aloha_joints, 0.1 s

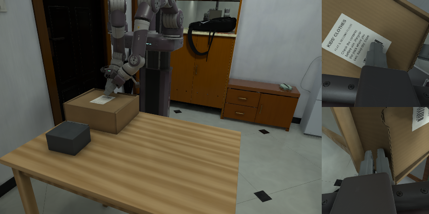R joints -33 56 34 108 24 -53 -79, 402 -56 86, 61 1 -79, 79 2 61, 9. L joints -6 49 41 75 -80 -37 23, 501 11 126, 25 -62 -74, -93 -38 0, 0. Torso joints 832. Base. Camera 1356 623 510, -86 -32 -41, -37 93 4
[-0.105, 0.862, 0.707, 1.301, -1.393, -0.642, 0.407, 0.00, -0.568, 0.972, 0.585, 1.889, 0.413, -0.926, -1.381, 0.10, 0.832, 0.000, 0.000, 0.000]

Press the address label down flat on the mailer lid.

[-0.120, 0.973, 0.570, 1.223, -1.517, -0.626, 0.578, 0.02, -0.567, 0.973, 0.584, 1.887, 0.413, -0.924, -1.382, 0.10, 0.832, 0.000, 0.000, 0.000]
